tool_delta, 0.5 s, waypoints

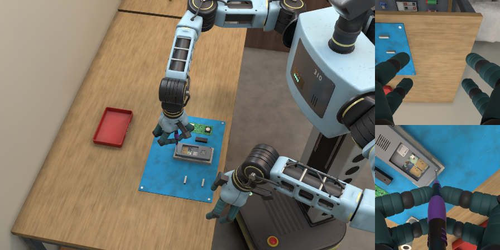R -43 1053 770, -2 100 1, -86 -1 -52, 3, tips 19 -10 108, 19 9 108, -19 5 106, -19 -5 106. L 81 961 500, -35 94 7, -18 0 -98, 65, tips 19 41 131, 19 -41 131, -19 -41 131, -19 41 131. Base. Camera 1135, 0 79 62, 100 0 0

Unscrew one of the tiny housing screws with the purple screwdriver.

R512482496502498650497t500510493i501483484m500487488r500514488 L500500500500500500501t500500500i500500500m500500500r500500500
